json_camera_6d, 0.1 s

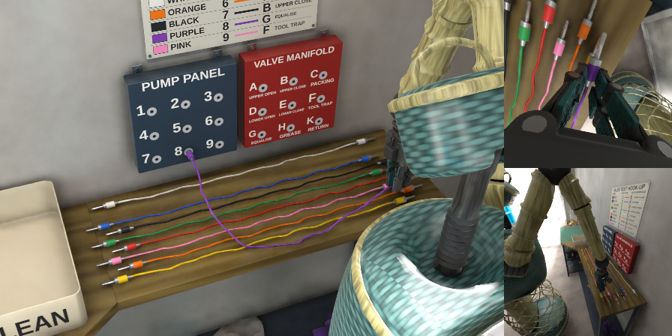R 375 32 1717, 4 75 66, 49 56 -67, 14. Base. Camera 2007, 1 -77 -64
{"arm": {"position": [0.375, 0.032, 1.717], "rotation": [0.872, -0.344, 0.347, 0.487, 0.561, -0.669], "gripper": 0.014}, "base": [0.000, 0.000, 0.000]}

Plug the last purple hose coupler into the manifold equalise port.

{"arm": {"position": [0.362, -0.005, 1.717], "rotation": [0.786, -0.428, 0.447, 0.618, 0.507, -0.601], "gripper": 0.000}, "base": [0.000, 0.000, 0.000]}
